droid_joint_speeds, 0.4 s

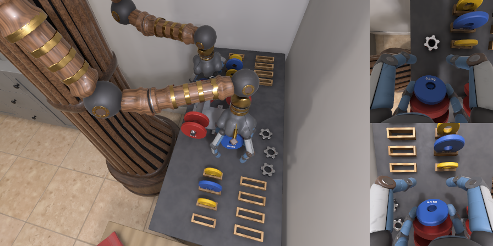R joints 13 12 -34 84 -8 -100 -115, 602 -179 891, 0 -27 -96, -70 69 -19, 102, tips 0 -64 179, 63 0 179, 16 57 177, -62 -5 179. L joints -12 -9 -9 105 -16 -102 -116, 442 171 889, -1 27 -96, 69 70 19, 102, tips 0 64 179, 64 0 179, 17 -58 177, -62 4 179. Torso joints 628. Base. Camera 583 -547 1621, -21 50 -84, 96 26 -9

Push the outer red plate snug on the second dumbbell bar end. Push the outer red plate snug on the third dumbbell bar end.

[0.01, -0.01, 0.00, 0.01, 0.00, 0.00, -0.01, 0.55, 0.000, 0.000, 0.000, 0.000, 0.000, 0.000, -0.001, 0.012, 0.003, -0.002, 0.002, 0.001, 0.00, 0.00, 0.00, 0.00, 0.00, 0.00, -0.01, 0.55, 0.000, 0.000, 0.000, 0.000, 0.000, 0.000, -0.001, -0.011, 0.002, -0.003, -0.002, 0.000, 0.000, 0.000, 0.000, 0.000]
